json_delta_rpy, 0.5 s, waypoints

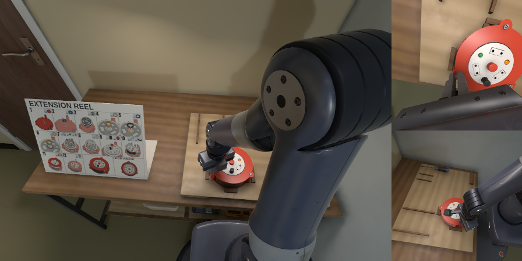R 338 117 884, 1 2 -100, 48 -88 -1, 8. Base. Camera 16 160 1511, 62 4 -78, 7 -100 0

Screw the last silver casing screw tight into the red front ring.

{"arm": {"position": {"x": -0.6, "y": 0.1, "z": -0.5}, "rotation": {"roll": 0.2, "pitch": 0.9, "yaw": -68.1}, "grip": 0.00}, "base": {"forward": -0.2, "left": 0.0, "turn_left": 0.0}}
